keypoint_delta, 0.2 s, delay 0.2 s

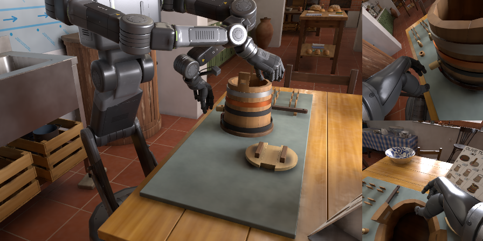R 307 303 1028, 25 86 45, 90 -4 -43, 27, tips 15 18 124, 15 76 125, 7 43 74, -10 40 66, -21 39 59. L 93 447 1114, 13 99 -6, -40 0 -92, 31, tips 15 -24 125, 24 -70 126, 6 -69 126, -10 -40 66, -21 -40 59. Base. Camera 1315, -1 41 91, 100 2 0

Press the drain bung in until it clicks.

R500507500511499495490500505t500510500i500490500m500500499r500500499l500500500 L501500501501500503497500495t500500500i500500500m500500500r500500499l500500500 B500500500
